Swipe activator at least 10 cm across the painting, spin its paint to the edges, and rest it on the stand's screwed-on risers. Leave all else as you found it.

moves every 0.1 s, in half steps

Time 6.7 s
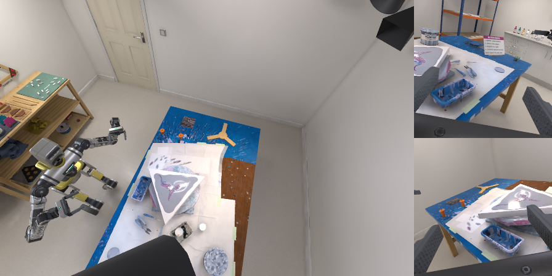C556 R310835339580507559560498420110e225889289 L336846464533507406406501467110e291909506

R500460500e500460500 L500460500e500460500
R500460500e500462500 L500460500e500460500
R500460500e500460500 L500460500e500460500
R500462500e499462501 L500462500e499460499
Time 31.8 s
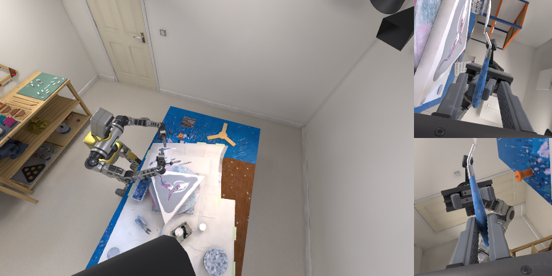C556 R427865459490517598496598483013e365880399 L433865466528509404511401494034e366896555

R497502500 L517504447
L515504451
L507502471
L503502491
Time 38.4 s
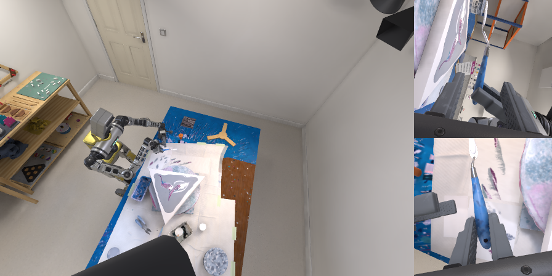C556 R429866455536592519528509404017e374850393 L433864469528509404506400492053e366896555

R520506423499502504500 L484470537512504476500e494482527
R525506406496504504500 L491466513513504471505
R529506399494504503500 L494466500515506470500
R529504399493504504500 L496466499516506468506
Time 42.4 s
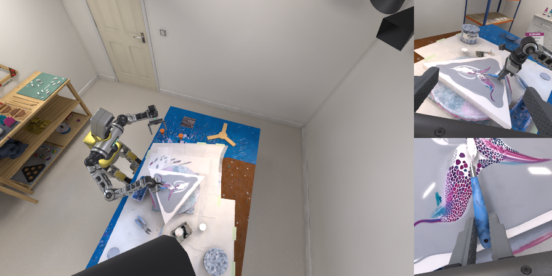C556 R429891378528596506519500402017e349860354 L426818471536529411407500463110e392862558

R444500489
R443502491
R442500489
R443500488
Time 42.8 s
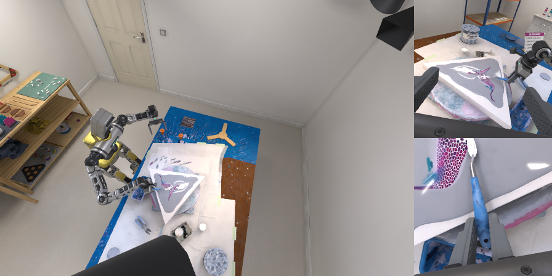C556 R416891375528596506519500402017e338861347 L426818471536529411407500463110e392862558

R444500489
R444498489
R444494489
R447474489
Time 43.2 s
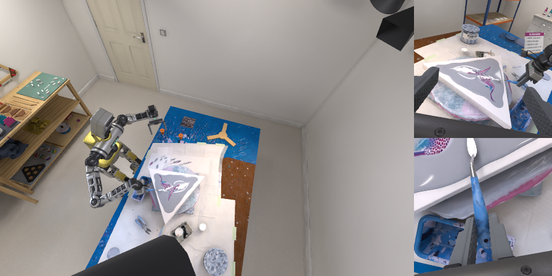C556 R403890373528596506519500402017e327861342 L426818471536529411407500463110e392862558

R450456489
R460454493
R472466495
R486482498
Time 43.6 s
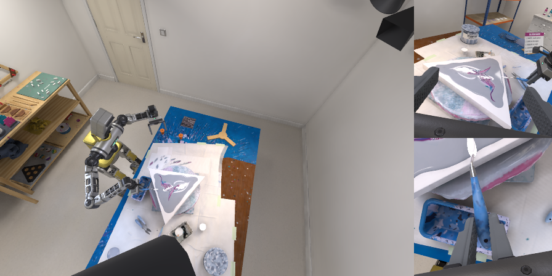C556 R396881371528596506519500402017e321856339 L426818471536529411407500463110e392862558

hold
hold
hold
R505496480500508497500
R510492460498518493500
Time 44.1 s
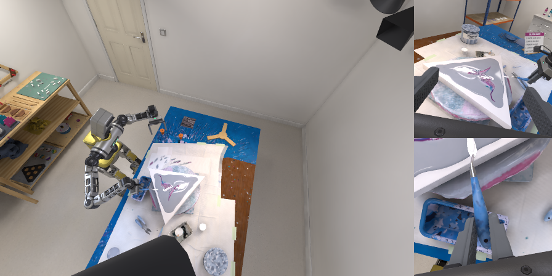C556 R396881370528596505517500401017e320856339 L426818471536529411407500462110e392862558

R514490442498524490500
R516490430498528487500
R516492422500532486500
R517496417500532486500
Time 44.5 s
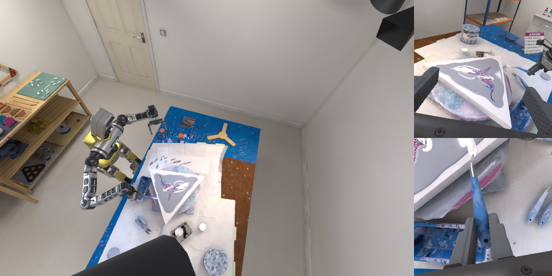C556 R399879355537593497496499400017e315854337 L426818471536529411407500462110e392862558

R518506410500530486500
R518518407498528487500
R516542422498524490500
R512566443498518493500
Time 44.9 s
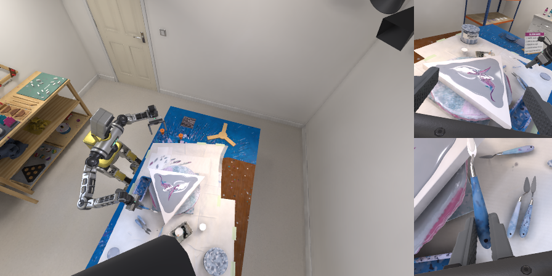C556 R403883336543589489475500403017e310855337 L425818471536529411407500462110e392862558

R506586470
R501594490499502499500
R499598499
R500598500
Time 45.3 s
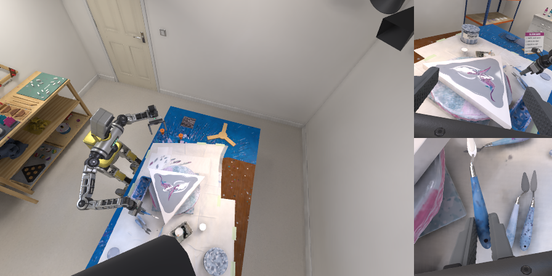C556 R404903332544589486471499404017e307859337 L426818471536529411407500462110e392862558

R500596500
R499592501
R499576501
R500558500
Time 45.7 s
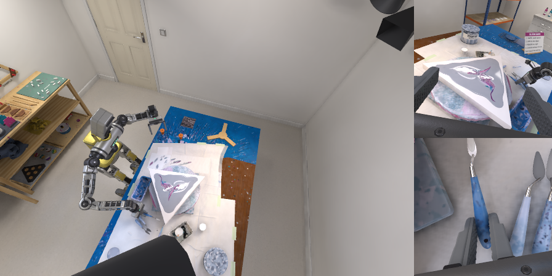C556 R404923332544589486471500404017e308865339 L426818471536529411407500462110e392862558

R500538500
R500522500500500500514
hold
hold
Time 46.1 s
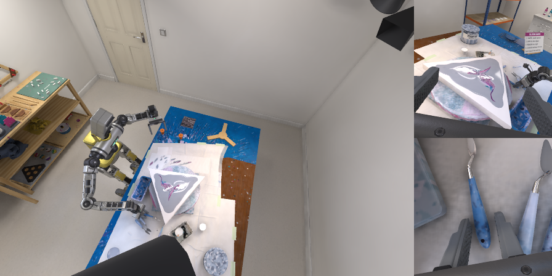C556 R404929332544589486471500404031e308868340 L426818471536529411407500462110e392862558

hold
hold
R500500500
hold
hold
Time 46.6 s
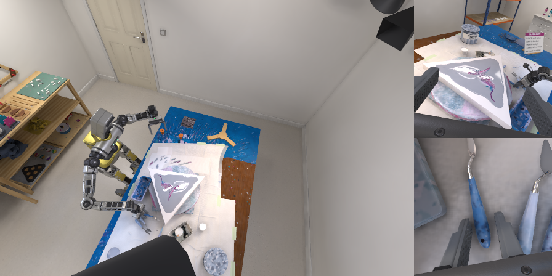C556 R404929332544589486471500404031e308868340 L426818471536529411407500462110e392862558

R492474503501500499516
R483444506501500499529
R485418508
R492402503
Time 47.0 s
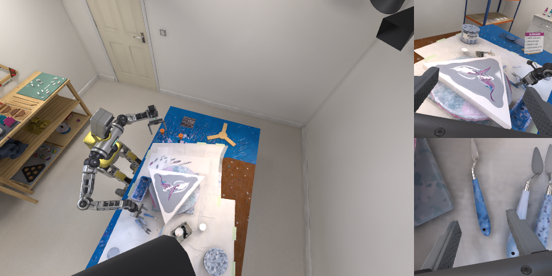C556 R401918333545588487471500404060e304863338 L425818471536529411407500462110e392862558

R500394500500500500500
R507394501
R511394502
R516398509500500500494
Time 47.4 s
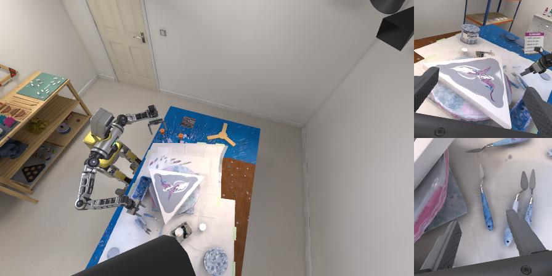C556 R402894333545588486471500404060e306857337 L426818471536529411407500462110e392862558

R524414533500502500500
R532436563500502500494
R538464585500502500500e563506512
R540490595500504500493e569508517
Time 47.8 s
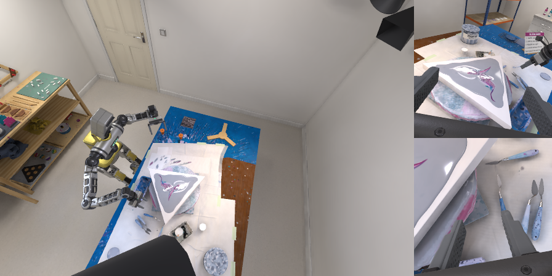C556 R408880346545588486470500405047e318857338 L426818471536529411407500462110e392862558

R540502598
R540506600500502500494
R540506600501502499500
R540506600501502499493
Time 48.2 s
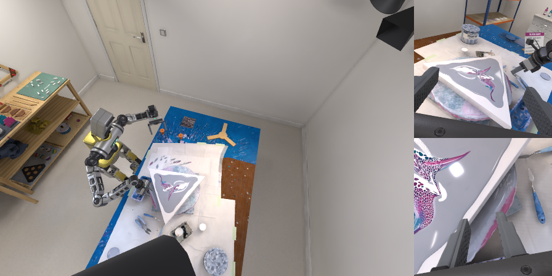C556 R417881368545588485468500405034e334860345 L426818471536529411407500462110e392862558

R540504598499502499500
R540504598499504499493
R539506599
R539506599500502500493
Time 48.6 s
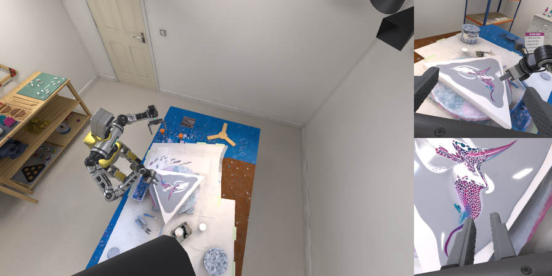C556 R426882389545588483466500406020e350862356 L426818471536529411407500462110e392862558

R539504599500502500500
R540504600500502500495
R540506600501502499500e556480572
R539508599501502499494e549474570
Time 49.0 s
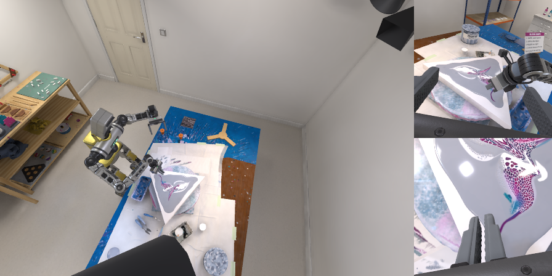C556 R435883412545588482464500407007e364860372 L426818471536529411407500462110e392862558

R537514595500504500500
R534528587
R522562556
R511588524501500499500
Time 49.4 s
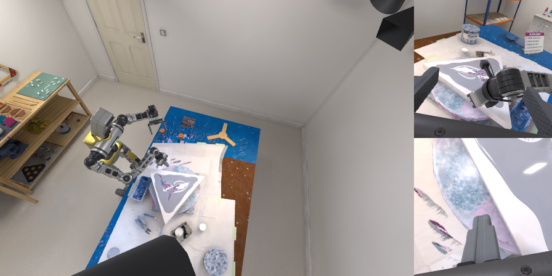C556 R442890429544588481462499408000e371859387 L426818472536529411407500462110e392862558

R504588504
R500570500
R499546499
R497526497
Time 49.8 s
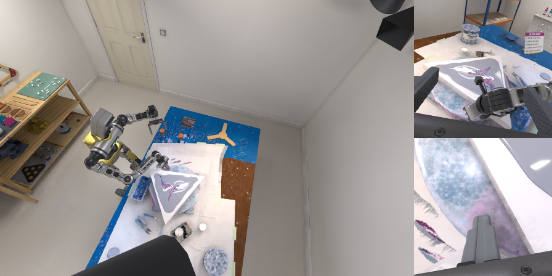C556 R442906430545588482462500408000e369867388 L426818471536529411407500462110e392862558

R481510491500498500500
R461506480500496503500
R444506467502494504500
R435506456503492506500
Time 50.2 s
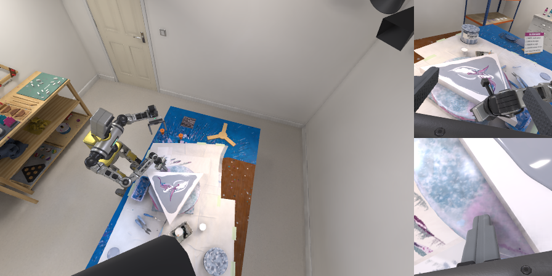C556 R435907426545588483465500406000e365869380 L425818472536529411407500463110e391862558

R434506447502492504500
R439506443500490503500
R445506438500488503500
R450506434500488503500
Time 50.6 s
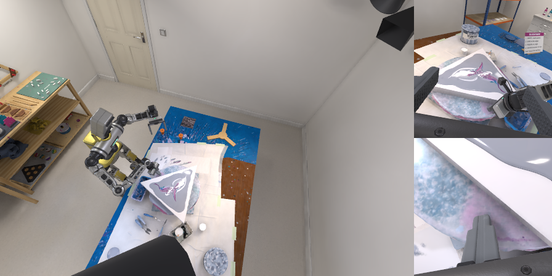C556 R422907414545589488472501404000e354870365 L425818471536529411407500463110e391862558

R454506429499490501500
R461506428499488501500
R468506423500488503500
R473506423500488503500
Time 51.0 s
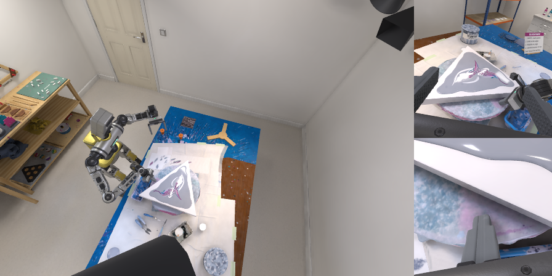C556 R414907399546588491480501402000e340868351 L425818472536529411407500463110e391862558

R482506434499490501500
R488506451499492501500
R492506473
R495506490500498503500
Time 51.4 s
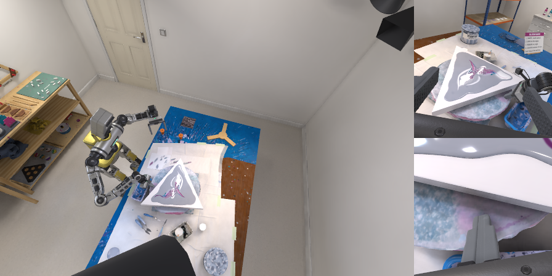C556 R412907388547588493486500401000e331866345 L425818471536529411407500462110e392862558

hold
hold
hold
R496484499 L512522490506502503500
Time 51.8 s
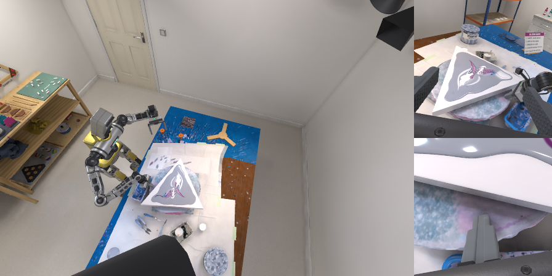C556 R412907388546589494486500401000e331866345 L426818471536530412407501463110e392862558

R497460500 L526548475510504504500
R501432499 L537568466516504504500
R501420499500498500515 L544580462519504506500
R500424486500492500500 L547586459520506508500
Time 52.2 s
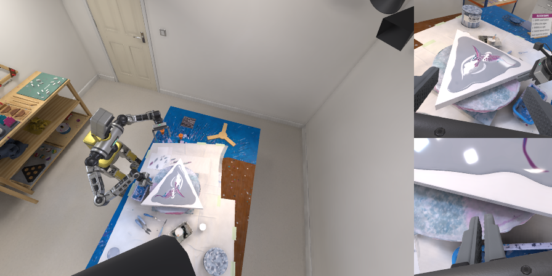C556 R412892388546589495488500401015e333861345 L434834464531542415406501466110e394864553

R499440472500486500529 L548588457520506505500e517518458
R498466455500478497500 L548586457520504505500e517516456
R497490445501472496521 L547584459521504506500
R495500441501470496500 L547584459521506506500
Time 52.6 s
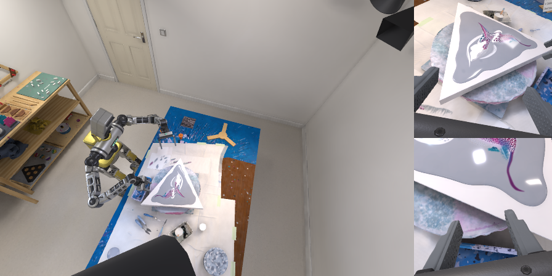C556 R411886377548588503506501400056e326856340 L445853454525556421404501471110e397867544

R497502442500470497521 L547586459519506506500
R497502442500470497500 L548586460519504506500
R497502442500470497521 L547584459520504505500
R494500442501470496500 L547582459520504505500
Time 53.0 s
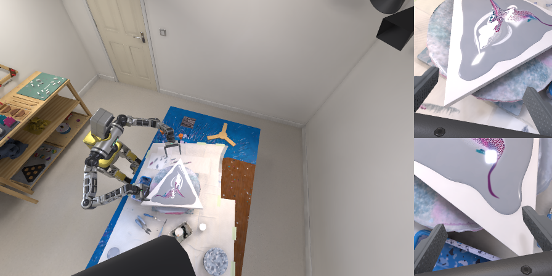C556 R410886364548587515528501404098e317855338 L455872445519569430403501475110e401868532

R494502445501472496512 L547580462519504506500
R497502453500476497500 L537566469516504504500
R497500465499482499500 L527550476511502502500
R498500482499490499500 L517526488507500501500
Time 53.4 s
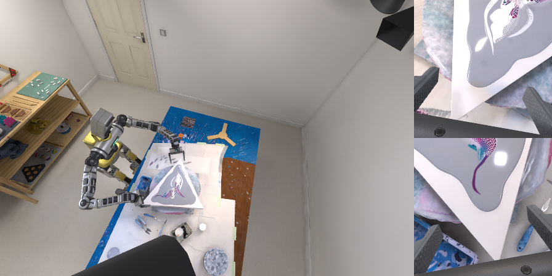C556 R409886355547586522543500410110e313854337 L463886439514577437403500478110e403865520

hold
hold
hold
R501526501 L500526500
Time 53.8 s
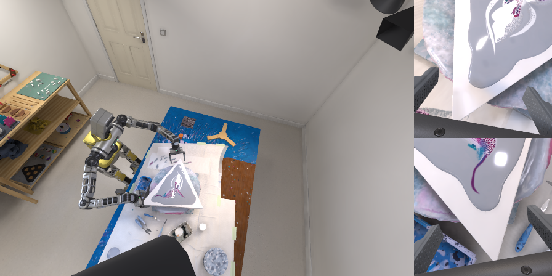C556 R409886355547585522544500410110e313854337 L463886438515577438403500477110e404865519

R503554503 L501554501499500501500
R504572501 L501570501
R504574501499500501500 L500570500
R506558503 L498558496499500499500
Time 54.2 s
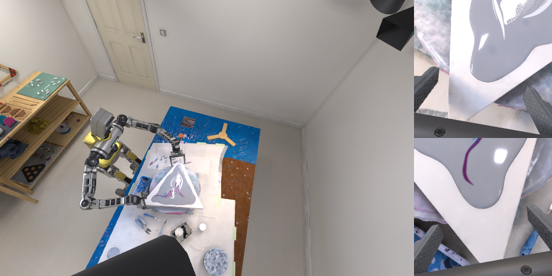C556 R410902356546586522544500410110e313858337 L463901438514577437403499478110e401871519

R512536505 L498536490
R513516507 L498516485
R513504509 L498506487
R509500517 L504500501
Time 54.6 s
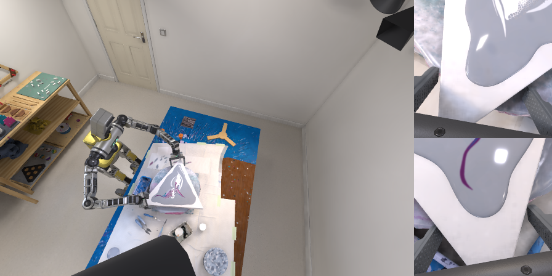C556 R413905357546586522544500410110e315860338 L463904436514576437403500478110e401873517

R504500525500502500500 L509498517500502500500
R503500538 L511498529500504500500
R506500546501504499500 L515500536500504500500
R506500552 L516502539500504500500
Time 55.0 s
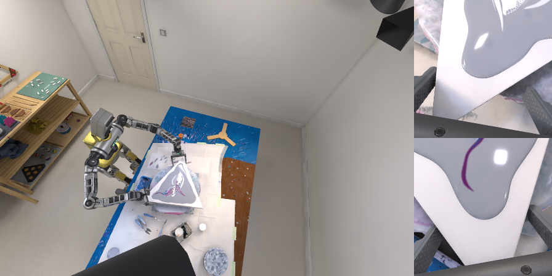C556 R414905365547586520541499409110e317861339 L466904443513576436402500480110e401872519

R505500551501504501500e516500504 L516500539500506500500
R505500551501504501500 L514500538
R506500549 L515500536500504500500
R504500542501500499500 L512500531500504500500
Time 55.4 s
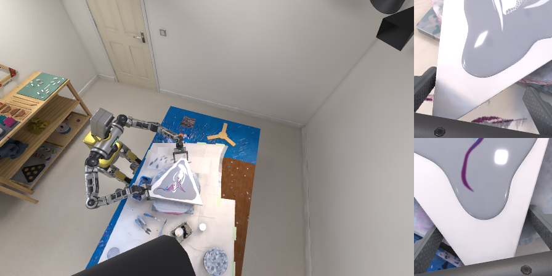C556 R414905375548586519538499407110e320862340 L469904451511576436401500483110e401871522

R503500532501500499500 L509500522
R501500520500500500500 L505500513501502501500
R500498508 L500500506
R494492500 L498492511
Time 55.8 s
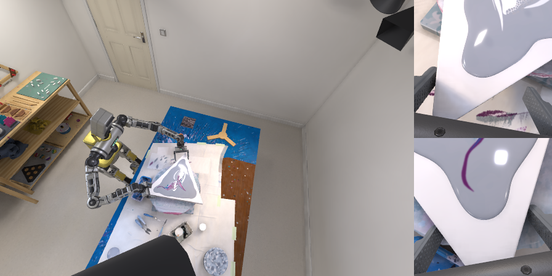C556 R414905378548586518537499407110e322862341 L470904453510576436401500485110e402869523

R484482496 L495482523e496504519
R476472491 L495462531
R474464490 L494444530
R481446491 L497418521499500499500
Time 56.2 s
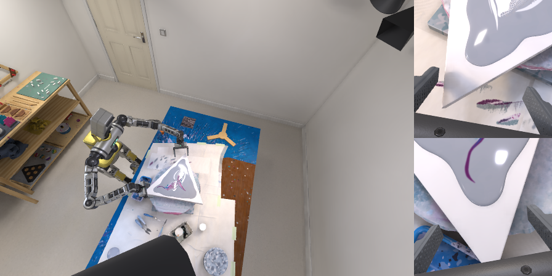C556 R410898376548586519537499407110e317860339 L469894460510576436401500484110e401868528

R490428493501500501489 L493402513497500500500
R505424488500506500500 L478396509491498497500
R522434479497512500474 L461402510484494496500
R546462472494518500500 L448408512481492496500
